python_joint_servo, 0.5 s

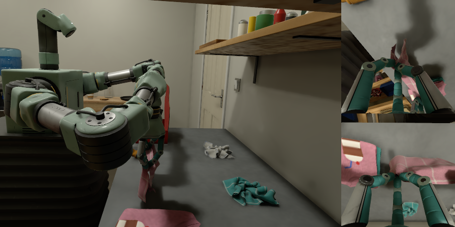R joints 82 48 -69 127 -135 134 149, 391 -217 143, 0 0 -100, 50 87 0, 5, tips 0 -17 144, 11 5 145, -1 -2 144. L joints 104 7 -97 106 -108 97 70, 392 -49 143, 0 0 -100, 100 3 0, 6, tips 0 -2 144, 14 -8 144, -14 -8 145. Torso joints 309. Base. Camera 386 -899 443, 10 98 -20, 100 -9 4
right.servo_j([1.424, 0.842, -1.196, 2.217, -2.356, 2.332, 2.598])
right.gripper.move(0.005)
right.move_thumb(0.000, -0.017, 0.144)
right.move_index(0.011, 0.005, 0.145)
right.move_middle(-0.001, -0.002, 0.144)
left.servo_j([1.820, 0.114, -1.699, 1.857, -1.877, 1.694, 1.221])
left.gripper.move(0.006)
left.move_thumb(0.000, -0.002, 0.144)
left.move_index(0.014, -0.008, 0.144)
left.move_middle(-0.014, -0.008, 0.145)
torso.move(0.309)
base.move(0.000, 0.000, 0.000)

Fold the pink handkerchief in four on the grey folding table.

right.servo_j([1.368, 0.728, -1.231, 2.165, -2.401, 2.311, 2.662])
right.gripper.move(0.002)
right.move_thumb(0.000, -0.010, 0.141)
right.move_index(-0.003, -0.002, 0.137)
right.move_middle(0.012, -0.007, 0.135)
left.servo_j([1.768, 0.214, -1.744, 1.906, -1.896, 1.659, 1.185])
left.gripper.move(0.000)
left.move_thumb(0.000, -0.013, 0.137)
left.move_index(0.000, 0.000, 0.135)
left.move_middle(0.004, 0.002, 0.135)
